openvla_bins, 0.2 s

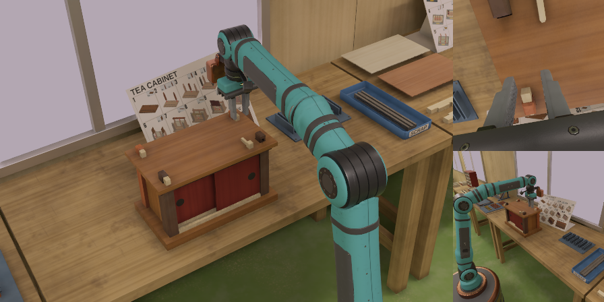R 38 -111 1782, 6 80 59, -85 35 -39, 30. Base. Camera 2042, -5 -80 -59

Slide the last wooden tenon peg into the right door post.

136 145 100 128 129 129 69 128 128 128
